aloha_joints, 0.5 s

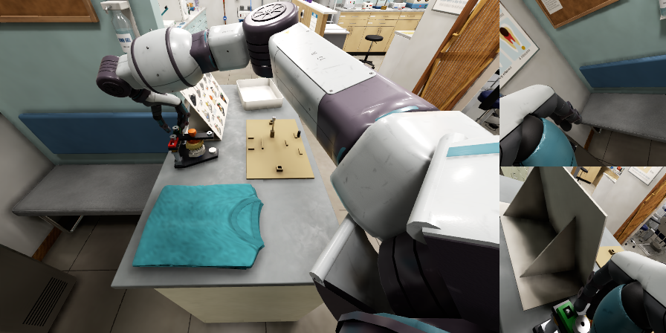R joints 121 34 -112 77 76 -103 136, 832 -325 145, 0 0 -100, -11 -99 0, 33, tips 21 31 153, 33 84 155, 9 85 155. L joints 106 39 -45 106 61 -110 49, 722 175 466, 0 0 -100, -100 0 0, 119, tips 22 14 152, 30 -130 154, 6 -130 154. Torso joints 486. Base. Head -47 45. Camera 168 -59 572, 48 -51 -71, -73 -68 0
[1.849, 0.673, -0.784, 1.848, 1.058, -1.928, 0.847, 1.00, 0.022, 0.014, 0.152, 0.030, -0.130, 0.154, 0.006, -0.130, 0.154, 2.120, 0.599, -1.947, 1.339, 1.324, -1.802, 2.376, 0.28, 0.021, 0.031, 0.153, 0.033, 0.084, 0.155, 0.009, 0.085, 0.155, 0.486, 0.000, 0.000, 0.000, -0.818, 0.794]

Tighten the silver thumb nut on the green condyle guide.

[1.850, 0.672, -0.784, 1.847, 1.058, -1.928, 0.847, 1.00, 0.022, 0.014, 0.152, 0.030, -0.130, 0.154, 0.006, -0.130, 0.154, 2.179, 0.821, -1.981, 1.655, 1.036, -1.349, 1.713, 0.28, 0.022, 0.031, 0.153, 0.034, 0.085, 0.155, 0.009, 0.085, 0.155, 0.486, 0.000, 0.000, 0.000, -0.817, 0.793]
